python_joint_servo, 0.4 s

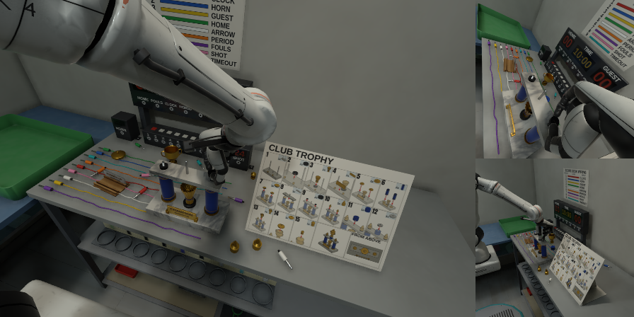R joints 25 6 120 34 55 -111, 539 -78 193, 0 1 -100, 77 63 1, 8, tips 24 46 154, 26 87 156, 9 64 89, -14 61 79, -31 59 72. Torso joints 574. Base. Camera 92 -240 634, 77 16 -62, 26 -96 8
arm.servo_j([0.437, 0.097, 2.102, 0.586, 0.966, -1.929])
arm.gripper.move(0.008)
arm.move_thumb(0.024, 0.046, 0.154)
arm.move_index(0.026, 0.087, 0.156)
arm.move_middle(0.009, 0.064, 0.089)
arm.move_ring(-0.014, 0.061, 0.079)
arm.move_little(-0.031, 0.059, 0.072)
torso.move(0.574)
base.move(0.000, 0.000, 0.000)

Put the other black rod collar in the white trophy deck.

arm.servo_j([0.437, 0.129, 2.125, 0.640, 0.922, -1.975])
arm.gripper.move(0.000)
arm.move_thumb(0.025, 0.052, 0.152)
arm.move_index(0.026, 0.082, 0.154)
arm.move_ring(-0.014, 0.061, 0.080)
arm.move_little(-0.030, 0.059, 0.073)
